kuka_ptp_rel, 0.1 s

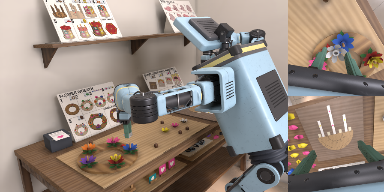R joints 4 121 34 112 119 -86 36, 424 -370 285, 0 0 -100, 0 100 0, 110. L joints 112 83 -87 118 -92 88 -111, 402 430 112, 0 0 -100, -57 82 0, 47. Torso joints 405. Base. Camera -467 1177 600, 68 -69 -26, -72 -69 -6

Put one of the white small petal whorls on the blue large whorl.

L: PTP_REL {A1 -0.10, A2 0.42, A3 0.00, A4 0.19, A5 -0.03, A6 -0.10, A7 -0.23}
L: GRIP(34.8)
